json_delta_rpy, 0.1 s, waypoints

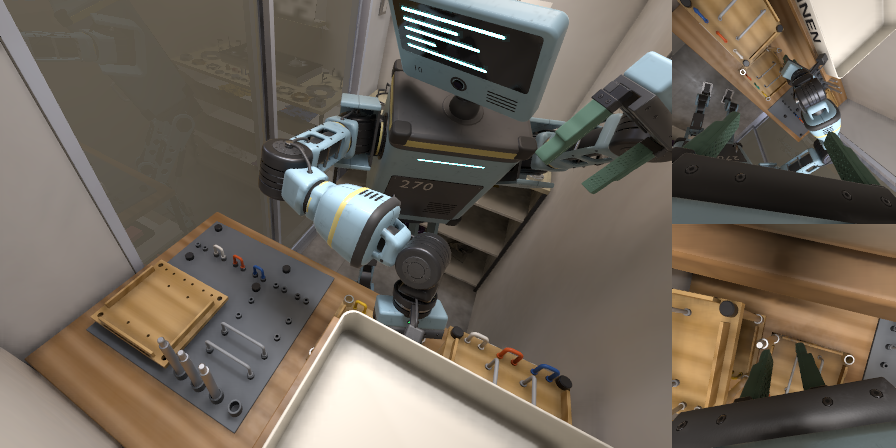R 606 -138 222, 33 1 -94, 3 -100 0, 31. L 499 10 582, 3 -43 -90, 23 -88 42, 110. Base. Camera 851 -291 780, -72 2 -70, -7 99 10

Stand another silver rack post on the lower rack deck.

{"right": {"position": {"x": -37.1, "y": -72.4, "z": 1.2}, "rotation": {"roll": 0.0, "pitch": 1.7, "yaw": -5.3}}, "left": {"position": {"x": -1.0, "y": -0.4, "z": 0.4}, "rotation": {"roll": 0.4, "pitch": 0.0, "yaw": -0.1}}, "base": {"forward": 0.1, "left": -0.1, "turn_left": 0.0}}
